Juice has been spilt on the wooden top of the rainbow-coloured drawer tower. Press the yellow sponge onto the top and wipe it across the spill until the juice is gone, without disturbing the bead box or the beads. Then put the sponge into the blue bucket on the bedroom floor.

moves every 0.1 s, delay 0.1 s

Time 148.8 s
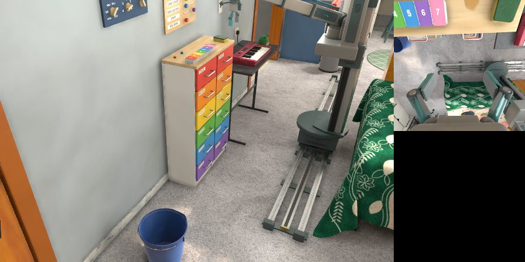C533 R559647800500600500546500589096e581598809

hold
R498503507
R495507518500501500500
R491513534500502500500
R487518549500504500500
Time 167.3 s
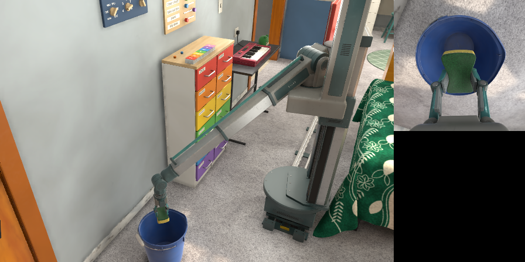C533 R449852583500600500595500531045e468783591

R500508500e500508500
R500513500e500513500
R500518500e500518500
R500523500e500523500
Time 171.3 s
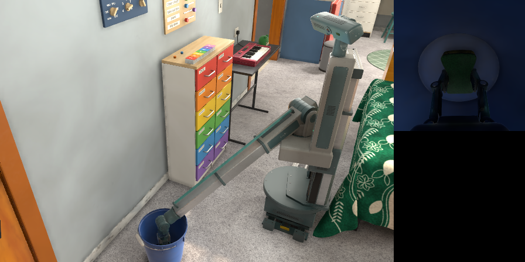C533 R449930583500600500595500531045e468861591

R500501500500500500539
hold
hold
hold
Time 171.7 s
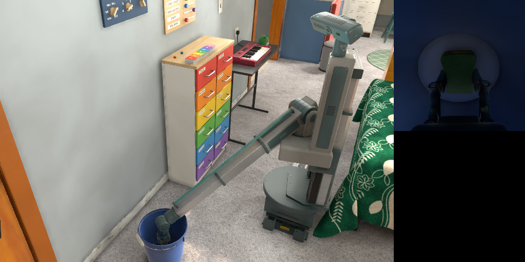C533 R449931583500600500595500531061e468861592

hold
hold
hold
hold
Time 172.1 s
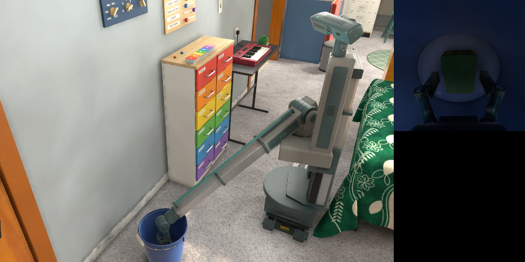C533 R449931583500600500595500531084e468861591

R500495500
R500485500
R500469500
R500453500
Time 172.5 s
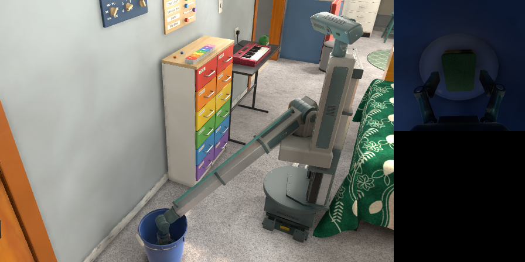C533 R449928583500600500595500531084e468859592

R500441500
R500434500
R500431500
R500430500
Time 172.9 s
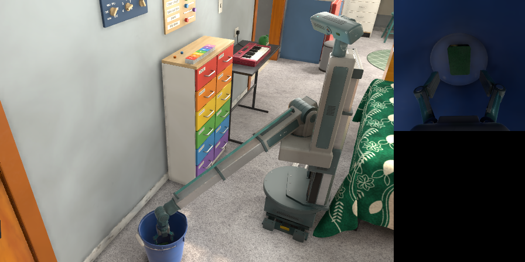C533 R449909583500600500595500531084e469844592

R500430500
R500430500
R500430500
R500431500
